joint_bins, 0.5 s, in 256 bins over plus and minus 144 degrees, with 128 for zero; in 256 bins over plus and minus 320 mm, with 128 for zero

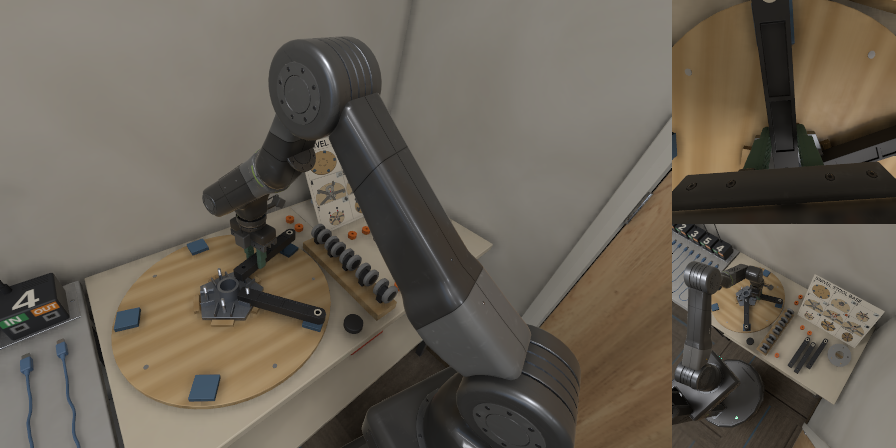R joints -27 56 73 0 51 85, 606 206 60, 0 0 -100, -85 -52 0, 29. Torso joints 462. Base. Camera 14 311 641, 69 -39 -61, -43 -90 9

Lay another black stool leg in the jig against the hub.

128 129 128 128 127 128 35 128 128 128 128
